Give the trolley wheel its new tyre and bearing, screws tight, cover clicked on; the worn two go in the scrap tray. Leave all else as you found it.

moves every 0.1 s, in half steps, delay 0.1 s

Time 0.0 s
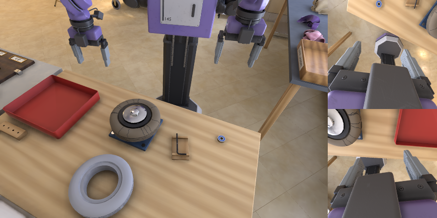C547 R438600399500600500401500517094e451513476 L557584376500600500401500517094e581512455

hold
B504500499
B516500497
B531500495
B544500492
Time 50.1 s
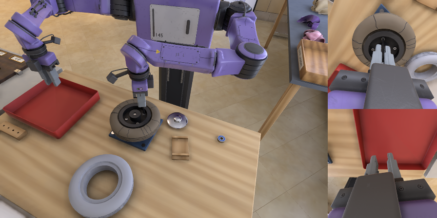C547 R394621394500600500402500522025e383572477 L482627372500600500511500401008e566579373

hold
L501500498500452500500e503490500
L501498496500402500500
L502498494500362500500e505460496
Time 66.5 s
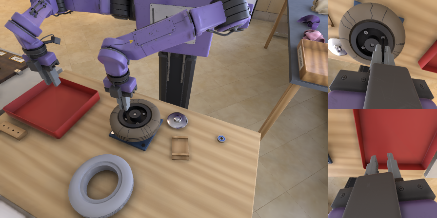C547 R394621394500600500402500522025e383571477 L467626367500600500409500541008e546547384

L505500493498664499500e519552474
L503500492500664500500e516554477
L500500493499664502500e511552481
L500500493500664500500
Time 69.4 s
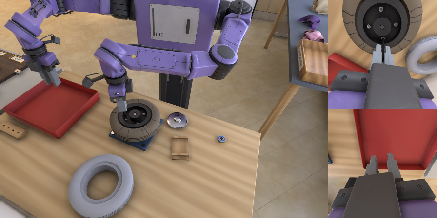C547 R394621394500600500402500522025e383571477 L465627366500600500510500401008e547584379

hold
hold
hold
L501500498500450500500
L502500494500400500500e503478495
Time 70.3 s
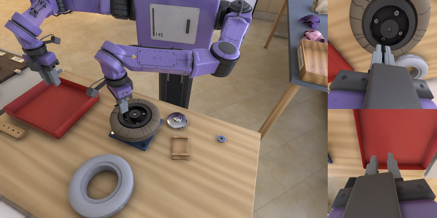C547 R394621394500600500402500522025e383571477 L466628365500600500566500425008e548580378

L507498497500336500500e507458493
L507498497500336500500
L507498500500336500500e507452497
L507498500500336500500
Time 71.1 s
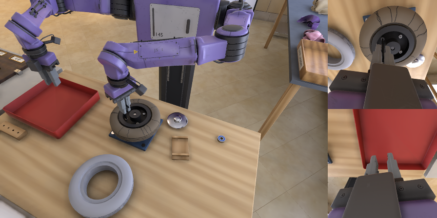C547 R394621394500600500402500522025e383571477 L467628365499600500560500580008e551567377

L503498507500334500500e489448512
L501498506498334499500
L498498506500334500500e487452518
L498498506500336500500
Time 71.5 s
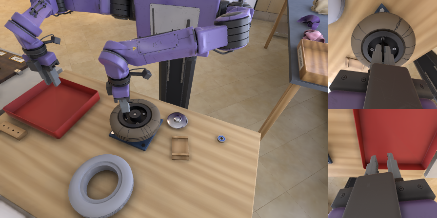C547 R394621394500600500402500522025e383571477 L468628366500600500476500597008e549558379

L497498505500336500500e481454523
L496498502500336500500
L496498502500336500500e476454530
L496498499500336500500
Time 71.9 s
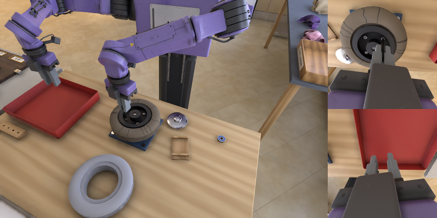C547 R394621394500600500402500522025e383571477 L467628367500600500409500542008e546550383

L496498499500336500500e473460535
L495498497500344500500
L497492498500386500500
L498486499500442500500
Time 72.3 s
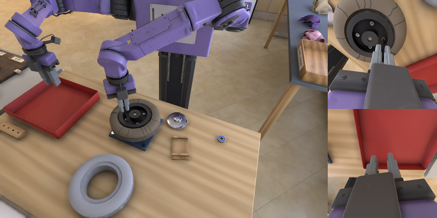C547 R394621394500600500402500522025e383571477 L466628367500600500410500456008e542544388

L500484500499520502500e508498496
L504490501500586500500e521518478
L506496502500632500500e529532467
L507500500500652500500
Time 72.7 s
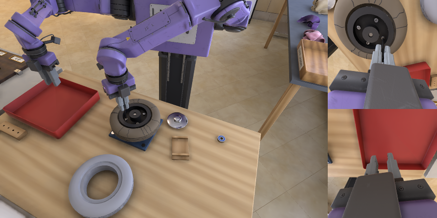C547 R393621394500600500402500522025e383572477 L466626367500600500414500449008e542542389

L506500499500660500500e527544465
L507500497500662500500
L505500496500662500500e527550470
L505500496500664500500
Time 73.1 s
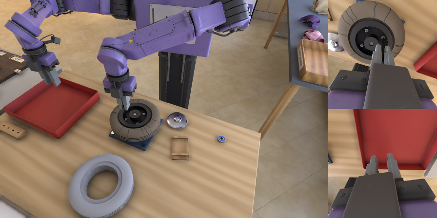C547 R394621394500600500402500522025e383571477 L467626367500600500405500530008e546549384

L505500493500664500500e520554475
L503500492500664500500e515556479
L501500491500664500500e514552483
L500500493500664500500e509552487
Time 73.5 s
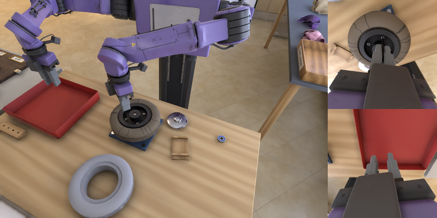C547 R394621394500600500402500522025e383571477 L468626366500600500464500593008e549557380

L499500494499664502500
L496500495499664502500e501552491
L496498495500664500500
L495500497500664500500e492552497
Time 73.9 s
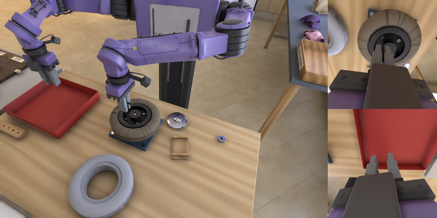C547 R394621394500600500402500522025e383571477 L468626365500600500550500587008e550565378

L494500498500664500500
L493500500500664500500e493550503
L494500501499664502500
L494500501499664502500e492552504
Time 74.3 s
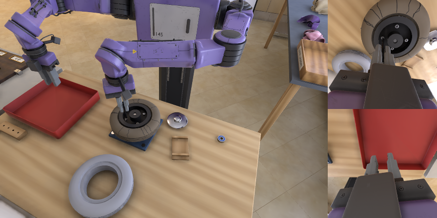C547 R394621394500600500402500522025e383571477 L467626365500600501599500516008e549572378

L495500504500664500500
L497500505500664500500e490546507
L498500506500664500500
L498500506500656500500e494540508
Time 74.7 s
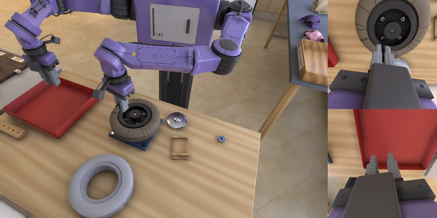C547 R394621394500600500402500522025e383571477 L466626365500600500574500433008e548580378

L499500504500614500500
L500500503500566500500
hold
hold
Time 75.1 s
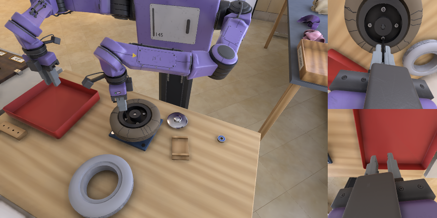C547 R394621394500600500402500522025e383571477 L466626366500600500515500401008e547584379

hold
hold
hold
L499508502
L500516503
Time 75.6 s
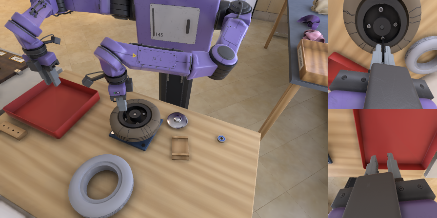C547 R394621394500600500402500522025e383571477 L466626366500600500511500401008e547585379

L500516503
hold
L500504500500502500500
hold
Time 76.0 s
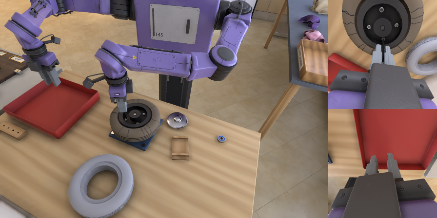C547 R394621394500600500402500522025e383571477 L465628366500600500511500401008e547586379

hold
hold
L502500497500450500500e504494498
L502498494500400500500
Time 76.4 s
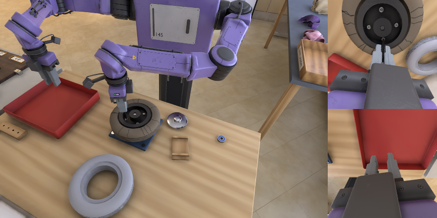C547 R394621394500600500402500522025e383571477 L465628366500600500511500401008e547586379

L503498492500360500500e510468493
L503498492500344500500e510462493
L505498493500340500500e510462493
L505498496500338500500e507458493
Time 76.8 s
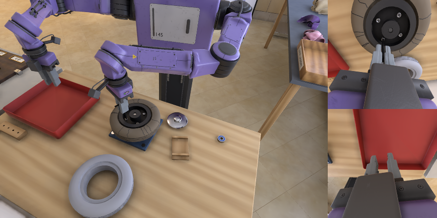C547 R394621394500600500402500522025e383571477 L466628365500600500574500432008e548582378

L505498496500336500500
L507498497500336500500e511456495
L507498500500336500500
L507498500500336500500e508454499
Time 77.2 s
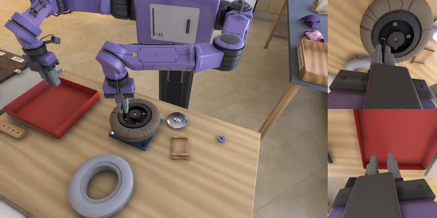C547 R394621394500600500402500522025e383571477 L467628365500600500599500514008e549575377

L506498502500336500500e504452501
L506498502500336500500e503454502
L505498503501336498500
L504498505501334498500e494452508
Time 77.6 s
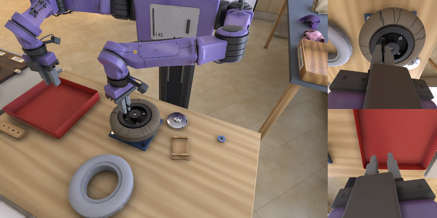C547 R394621394500600500402500522025e383571477 L467628365499600500551500586008e551568377

L503498507501334498500
L501498506500336500500e491450513
L501498506500336500500
L499498504500336500500e487452518
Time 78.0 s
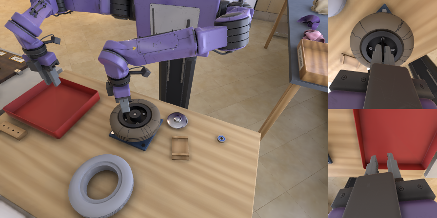C547 R394621394500600500402500522025e383571477 L468628366500600500465500594008e550560379

L498498503500336500500
L496498502500336500500e480454525
L496498502500336500500
L494498501500336500500e473456530
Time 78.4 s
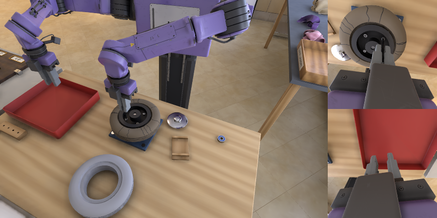C547 R394621394500600500402500522025e383571477 L467628367500600500405500532008e547552382

L496498499500336500500
L494498498500342500500e474462533
L497492498500384500500
L498486499500440500500
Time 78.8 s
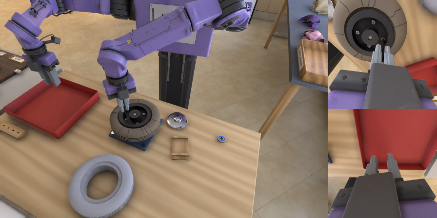C547 R394621394500600500402500522025e383571477 L466628367500600500415500448008e543545387

L503484500500520500500
L504490501500588500500e518518481
L506496502500632500500e527534470
L507500500500652500500
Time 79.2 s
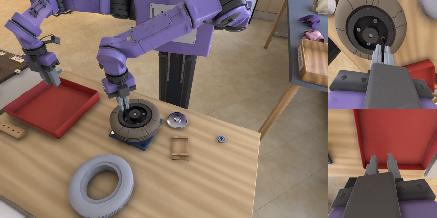C547 R394621394500600500402500522025e383571477 L466626367500600500410500457008e543543388

L506500499500660500500e526546467
L505500496500662500500
L505498496500664500500e521552471
L503498495500664500500
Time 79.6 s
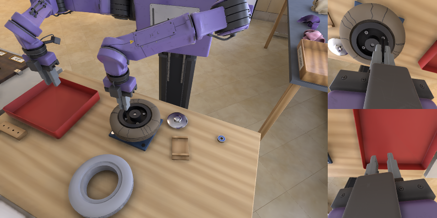C547 R394621394500600500402500522025e383571477 L467626367500600500409500541008e547550383

L503500495500664500500e516556477
L503500492500664500500
L502500494500664500500e513552485
L499500494500664500500
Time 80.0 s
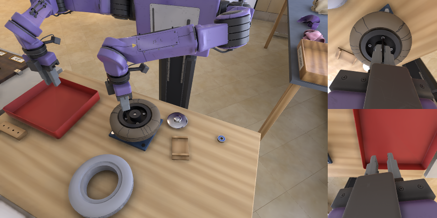C547 R394621394500600500402500522025e383571477 L468626366500600500474500597008e550558379

L499500494500664500500e504554491
L497500493500664500500
L496500495500664500500e501556496
L495500497499664502500
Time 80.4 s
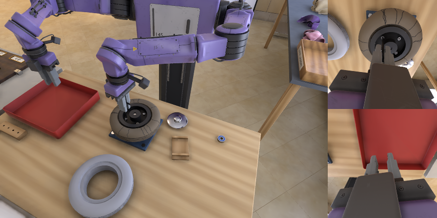C547 R394621394500600500402500522025e383571477 L467625365500600500559499581008e550566378

L494500498499664502500e497548498
L493500500499664502500
L494502501500664500500e489548505
L495500504500664500500
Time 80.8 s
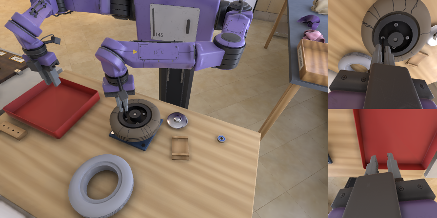C547 R394621394500600500402500522025e383572477 L466625365500600500600500505008e550574377

L497500505500664500500e490550507
L497500505500664500500
L498500506500664500500e490548510
L498500506500656500500
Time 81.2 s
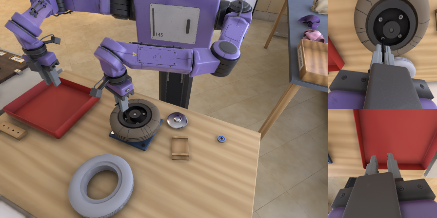C547 R394621394500600500402500522025e383571477 L466625365500600500566500425008e548581378

L499500504500616500500
hold
hold
hold
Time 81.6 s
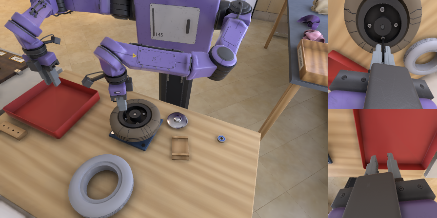C547 R394621394500600500402500522025e383571477 L466626366500600500513500401008e547586380

hold
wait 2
L502508501
L502514501
hold
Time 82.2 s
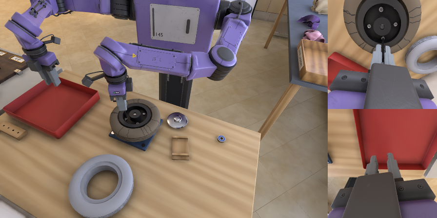C547 R394621394500600500402500522025e383571477 L466626366500600500511500401008e547586380

L500508500
hold
hold
hold
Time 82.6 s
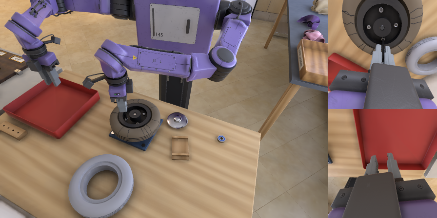C547 R394621394500600500402500522025e383571477 L466627366500600500511500401008e547587380

L501500498500452500500e504494498
L501500496500402500500
L502498494500362500500e510472493
L503498492500344500500
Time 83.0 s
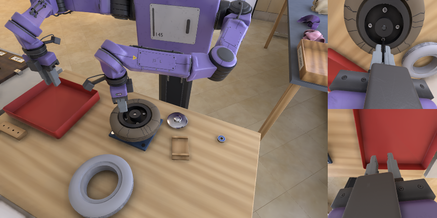C547 R394621394500600500402500522025e383571477 L466628366500600500530500405008e547586379

L505498493500338500500e509462491
L506500495500336500500e509458491
L507498497500336500500e510458493
L507498497500336500500
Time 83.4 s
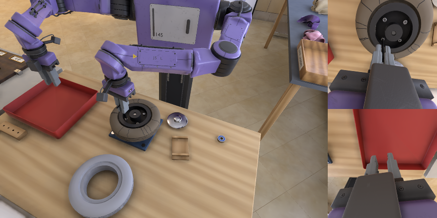C547 R394621394500600500402500522025e383571477 L466628365500600500592500460008e549580378

L507498500500336500500e511456495
L507500500500336500500
L506500502500336500500e506456499
L505500503501336498500
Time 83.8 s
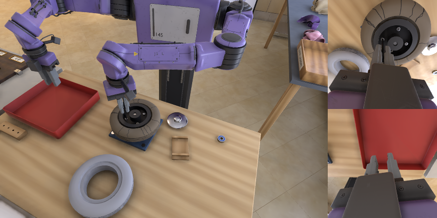C547 R394621394500600500402500522025e383572477 L467627365499600500589500546008e550573377

L505498503501336498500e499454504
L504498505501336498500
L501498506500336500500e496450509
L501498506500336500500e492450511
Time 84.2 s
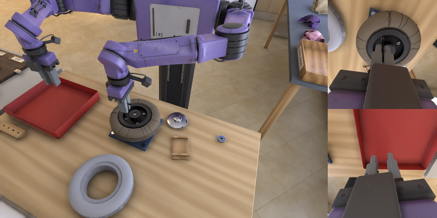C547 R394621394500600500402500522025e383571477 L468627365500600500520500598008e551565378

L499498504500334500500
L499498504500334500500e488452516
L498498503500336500500
L496498502500336500500e481454523
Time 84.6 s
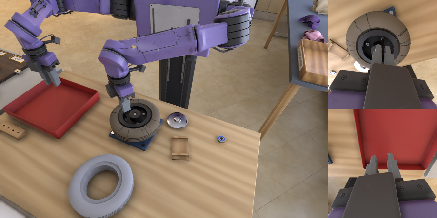C547 R394621394500600500402500522025e383571477 L467627366500600500436500577008e549557380

L496498502500336500500
L494498501500336500500e476454530
L496500499500336500500
L494496498500344500500e475460531
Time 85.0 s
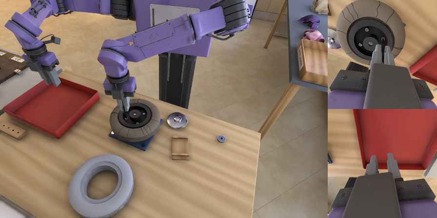C547 R394621394500600500402500522025e383572477 L467627367500600500400500498008e546549384

L497484498500386500500
L498468499500442500500
L503464500500520500500
L506466502500586500500e523508485
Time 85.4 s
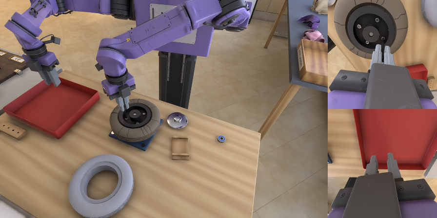C547 R393621394500600500402500522025e383571477 L466626367500600500423500436008e543543388

L508478503500632500500e530526472
L508488503500652500500e529540467
L509494504500660500500e529544467
L509498504500662500500e527546470
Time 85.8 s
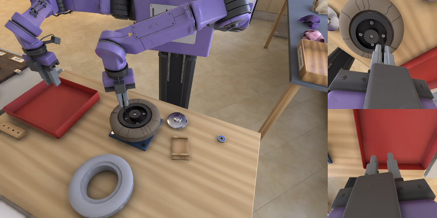C547 R394621394500600500402500522025e383571477 L467621367500600500401500487008e546546385

L511500508500664500500e525546471
L512500511500664500500e523546475
L511500513500664500500e522550476
L511500513500664500500e520550480
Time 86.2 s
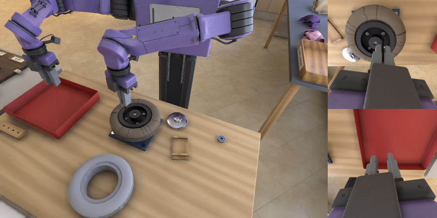C547 R394621394500600500402500522025e383571477 L468621368500600500427500569008e551553380

L510500514500664500500e516554482
L508500516500664500500e513552485
L507500517500664500500e514552488
L507500517500664500500e510556490
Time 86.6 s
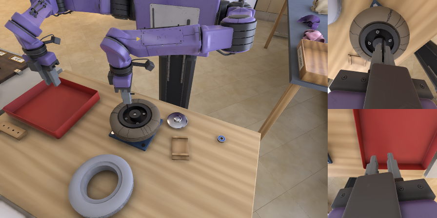C547 R394621394500600500402500522025e383571477 L470621370500600500508500600008e554561377

L506500519500664500500e503556492
L504500518500664500500e503556495
L504500518499664502500e501556498
L503500517499664502500e500558500
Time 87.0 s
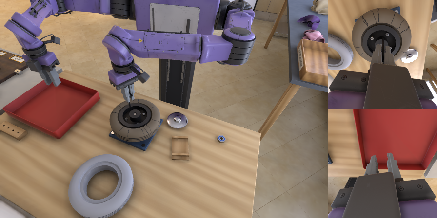C547 R394621394500600500402500522025e383571477 L471621373500600500583500556008e555570376

L502500514500664500500e498558503
L500502514500664500500e491554506
L499510512500664500500e489560509
L499520509500664500500e488570513
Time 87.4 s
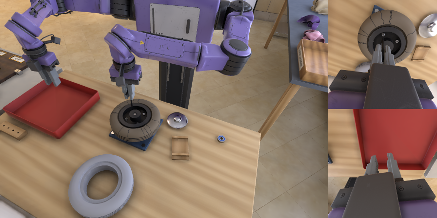C547 R394621394500600500402500522025e383571477 L471621376500600500596500471008e554579376

L500528507500664500500e487578518
L498530506500656500500e488574521
L499522504499614502500e493556517
L500514503499566502500
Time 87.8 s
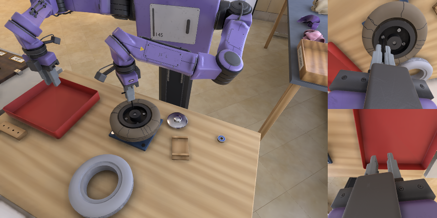C547 R394621394500600500402500522025e383571477 L471625377500600500538500408008e552590378

hold
hold
L500500500
hold
